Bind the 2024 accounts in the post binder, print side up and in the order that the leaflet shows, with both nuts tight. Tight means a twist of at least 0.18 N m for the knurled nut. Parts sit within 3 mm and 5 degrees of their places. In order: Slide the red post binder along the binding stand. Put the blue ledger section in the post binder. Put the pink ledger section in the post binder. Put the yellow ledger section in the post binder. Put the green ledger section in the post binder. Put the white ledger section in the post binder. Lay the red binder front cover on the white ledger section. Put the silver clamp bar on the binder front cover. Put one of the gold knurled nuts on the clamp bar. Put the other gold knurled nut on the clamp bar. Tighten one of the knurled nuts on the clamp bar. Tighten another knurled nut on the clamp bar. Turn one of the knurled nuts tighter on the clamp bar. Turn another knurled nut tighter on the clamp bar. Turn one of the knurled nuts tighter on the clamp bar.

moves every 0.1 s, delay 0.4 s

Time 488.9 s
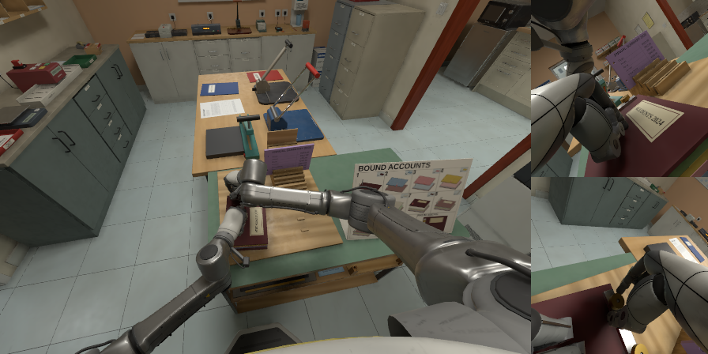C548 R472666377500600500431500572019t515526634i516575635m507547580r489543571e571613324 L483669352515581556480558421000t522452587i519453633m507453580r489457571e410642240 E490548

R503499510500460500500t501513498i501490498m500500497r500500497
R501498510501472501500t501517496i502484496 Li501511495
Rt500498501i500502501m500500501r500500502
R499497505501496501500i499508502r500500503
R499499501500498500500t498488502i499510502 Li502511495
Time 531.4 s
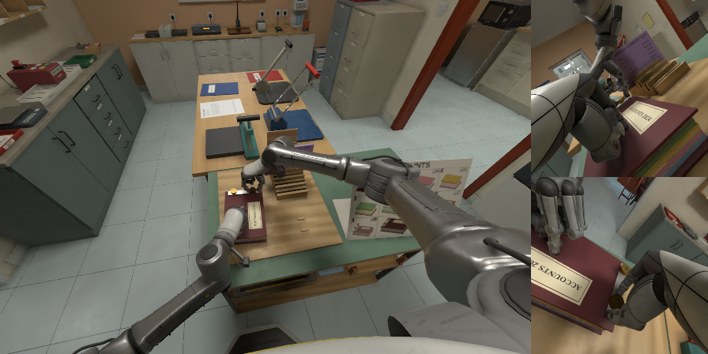C548 R489665384500600500400500498014t515529635i516571636m507547580r489543571e580595334 L483668352515581556480558421000t522452587i520455632m507453580r489457571e409642241 E490548

R501501500500525500500t500506499 Li498507496
R501501498500528501500t500506499 Li499507496
R501501499500529501500t500505499i500495499
R500501499500529500500t500505499i500493499m500500499r500500499 Li500504498
R500501499501529500500t500506498i501492498m500500498
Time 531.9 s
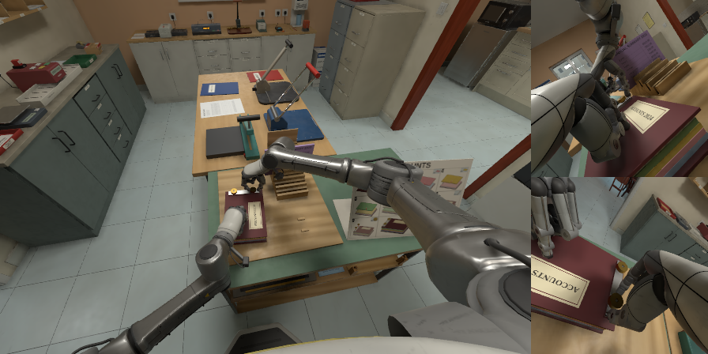C548 R490665385501600500400501507013t515529634i517570634m507547577r489544568e582596333 L483668352515581556480558421000t522452587i522455632m507453580r489457571e410642241 E490548

R500501500501529500500t500508498i501490498r500500499
R500501500501529500500t500510498i501489498r500500499
R500500499501529500500t500510497i501488497m500500499r500500499e485524484 Li500504498
R500500499500530499500t501513497i502487497r500500499
R500501500500530499500t501514496i502485496m500500499r500500499
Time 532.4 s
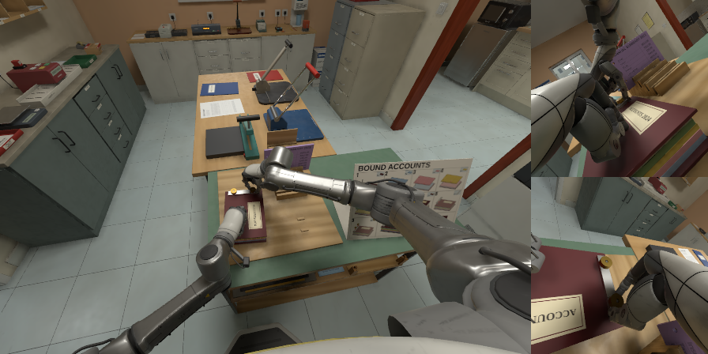C548 R489666384500600499417500555010t516533634i517570635m507547576r489544567e584607325 L483668352515581556480558421000t522452587i520455632m507453580r489457571e409642241 E490548

R500500500501525499500t501515496i502484495m500500499r500500499 Li500503498
R500501499501514499500t501517495i502483495m500500498r500501498
Rt501518495i502482494
Rt501519494i503481493 Li500504498
Rt501520494i503480493
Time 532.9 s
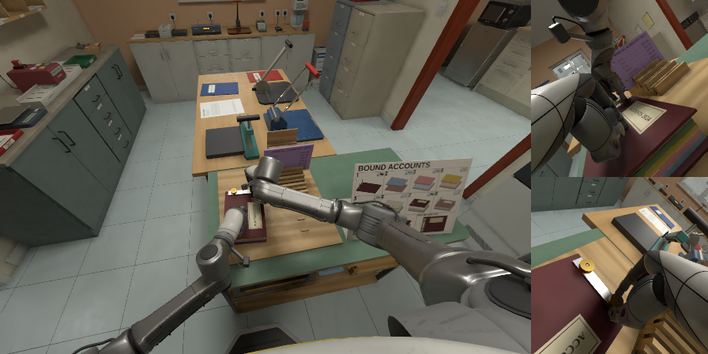C548 R489666385499600499460500592009t516533634i517569635m507547574r489544566e576619316 L483668352515581556480558421000t522452587i520454632m507453580r489457571e409642241 E490548

Rt501512496i502487496 Li500505498
Rt500502500i500498500
Rt500499500i500501500 Li501506497
Li501506497
Rt500499500i500501500 Li501507497
R500500500t500499500
Rt499496500i500504500 Li501507497
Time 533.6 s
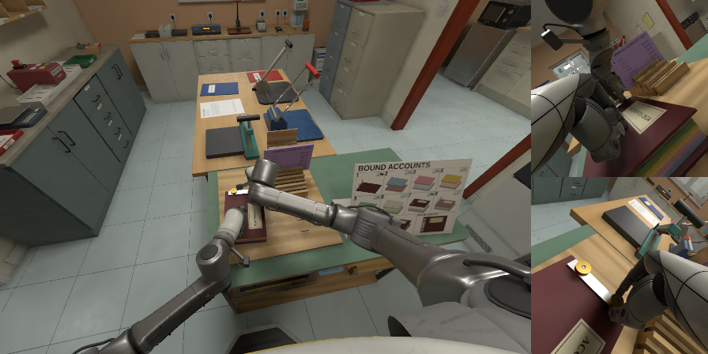C548 R489666384500600500467500595011t516532634i516570635m507547572r489545564e573622315 L483668352515581556480558421000t522452587i520454632m507453580r489457571e409642241 E490548

Ri500504500 Li501506497
Rm500500501r500500501
Rt500498500i500501500m500500504r500499504 Li501505497
Rt500498500m499500506r500499505
Rm499500506r500499505 Li500504498
Rm500500502 Li500505498
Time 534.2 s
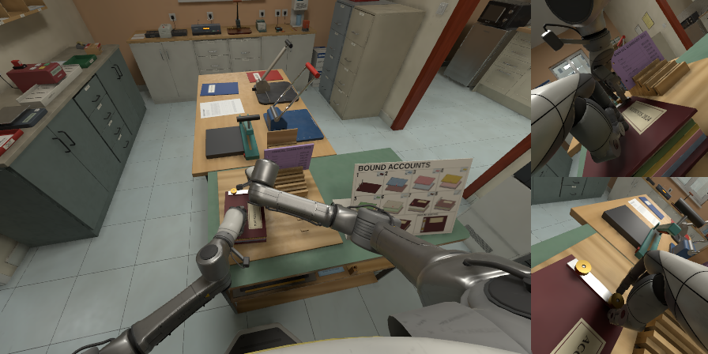C548 R489666384500600500467500595016t515529634i516574635m507547572r489545564e573622314 L483668352515581556480558421000t522452587i520455632m507453580r489457571e409642241 E490548

Rm500500502r500499502
hold
hold
R500500500500486500500
R500500500500472500500m500500501 Li500504498
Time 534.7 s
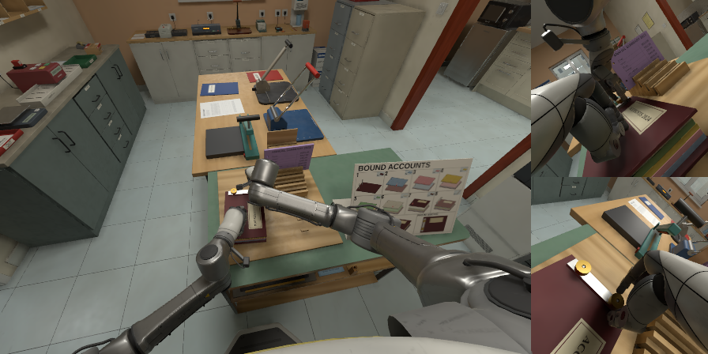C548 R489666384500600500467500595019t515526634i516576635m507547578r489544570e573622314 L483668352515581556480558421000t522452587i520454632m507453580r489457571e409642241 E490548

R501499501500466501500
R501499501499465501500e523469522 Li500503498
R501499501499465501500
R501499501500466501500 Li499502499
R501498501500466501500
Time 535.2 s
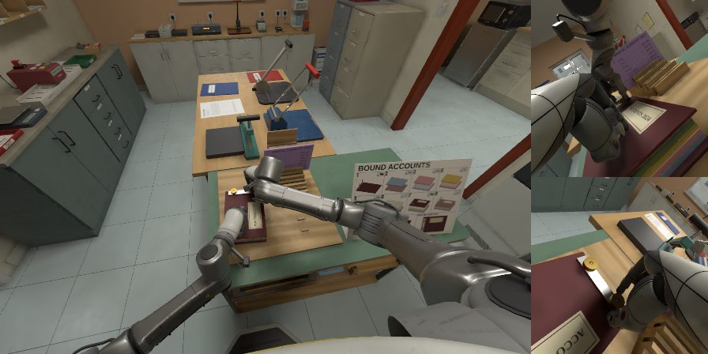C548 R489666384501600500450500587019t515526634i516576635m507547580r489543571e578619317 L483668352515581556480558421000t522452587i520454632m507453580r489457571e410642241 E490548

R501498501499466500500 Li500503498
R502500501499466500500
R500500500499468501500
R499499497499479501500i501496500 Li499503499
R498499494499491500500i502495500
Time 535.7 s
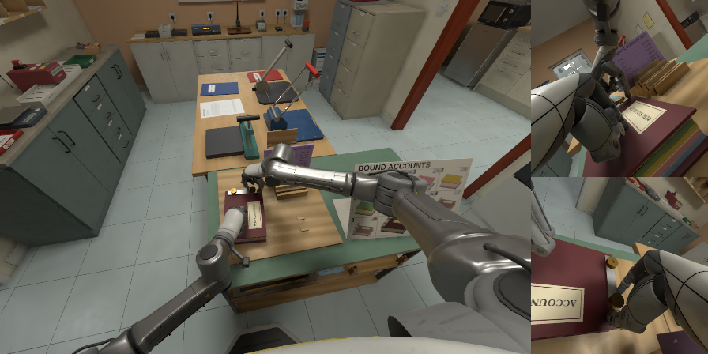C548 R489666385500600501406500535020t515526634i516577635m507547580r489543571e585602328 L483668351515581556480558421000t522452587i520454632m507453580r489457571e409642241 E490548

Li500503499
Ri502495499 Li500504498
R498500491t500501500i502493499
R497499488t501504500i502491499
R496499484498498500500t501508500i502488499
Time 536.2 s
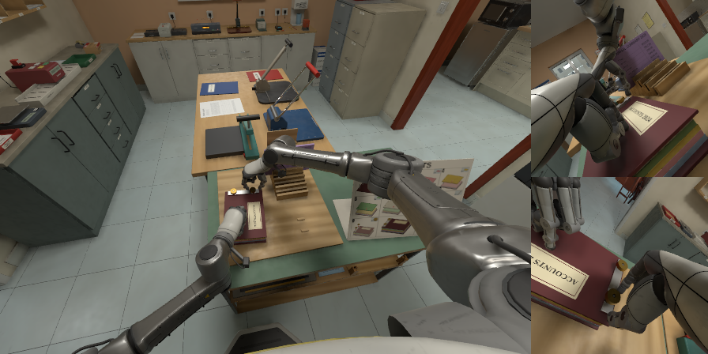C548 R490666386499600501400499499020t515526634i515578636m507547580r489543571e581591334 L483668351515582556480558421000t522452587i520455631m507453580r489457571e409642240 E490548

R495499483t501509500i501491499
Rt500503500i501491499 Li500502499
Rt500498500i502490499
R498500491498500500500 Li499499501
R498500491498509500500t500501500i501493499 Li499498501
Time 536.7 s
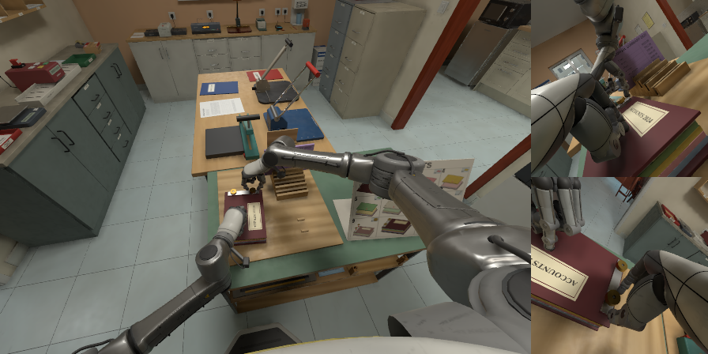C548 R490665385500600502400500500016t515530634i515577636m507547580r489543571e581592333 L483668350515582556480558421000t522452587i520457630m507453580r489457571e409642239 E490548

R499501491498519500500t501514497i503482495m500500498r500500499
R499501492498525500500t503526492i505471490m500500497r500500497
R499501493498527500500t504535486i507462484m500500496 Li498498501
R497501493499528501500t504533487i506467486m500500496r500500497 Li498498501
R496501493499528501500t504533487i506469487m500500497r500500497 Li498497501
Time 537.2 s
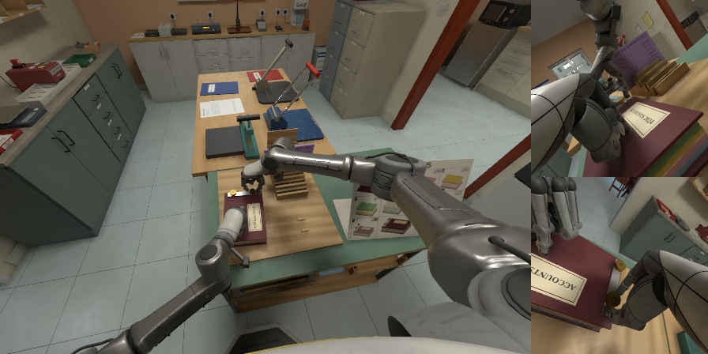C548 R489665383500600501401500511015t515530635i515575637m507547580r489543571e583592333 L483668350515582555480558421000t522453587i521460629m507453580r489457571e409642240 E490548

R494500492499529502500t503532487m500500497r500500497 Li498496502
R492500490499529502500t503530488i505473488m500500497r500500497
R490500489500529502500t503527490i504478491m500500497r500501497 Li498495503
R490499492501529501500t501518493i502488495m500500497r500501497 Li497494503
R491499495500529501500t501514495i501496499m500500497 Li497494503
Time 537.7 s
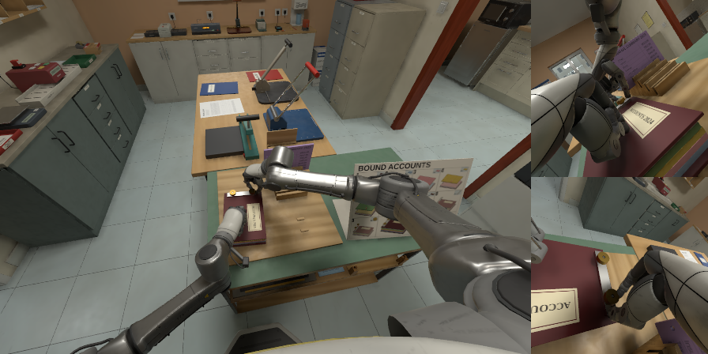C548 R490665384502600500418501557007t516533634i517566635m507547574r489543566e586603326 L482668351515582555480557421000t522452587i521460629m507453580r489457571e408641240 E490548

R492501498500525501500t501514495i501494498m500501497r500501498
R492501499500514501500t501505499i500502502m500500497r500501497 Li497494502
Rt499497501i498511504m500501497
R493501499t499494501i498516505m500499508r500499507 Li497493503
R499501501500500500500t499495501i498517505 L499500501500500500500
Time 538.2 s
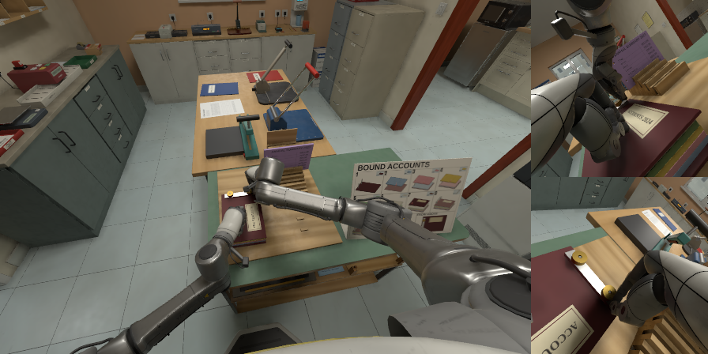C548 R490665383501600500457501590000t517542632i519553631m507547570r489544562e579617318 L482668352515582556480557421000t522452587i521459630m507453580r489457571e408642242 E490548

Ri498511503r500499507
Ri499503501m499500503r500500506
Ri500498500m499500502 Li498497501
Rt500501501i501496499m500500502r500500503
Rt499498500i500499499m500500503 Li498497501
